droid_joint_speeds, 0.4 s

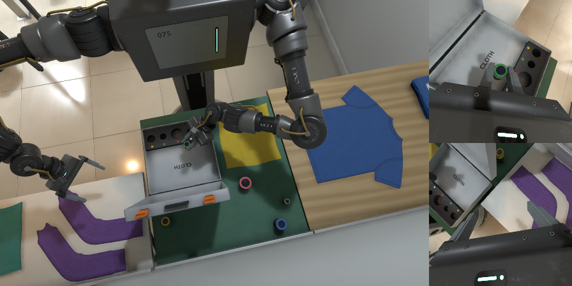R joints 113 86 -124 121 -51 6 -111, 415 -422 204, 29 41 -86, 82 -57 0, 110. L joints 70 11 -121 126 -12 -56 -92, 310 -82 100, 24 -67 -70, -94 -34 0, 26. Torso joints 809. Base. Camera 601 -17 1008, -29 5 -96, 20 98 -1

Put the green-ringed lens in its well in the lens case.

[0.00, 0.00, 0.00, 0.00, 0.00, 0.00, 0.01, 0.00, -0.10, -0.67, 0.08, -0.19, -0.53, -0.25, 0.62, 0.83, 0.000, 0.000, 0.000, 0.000]
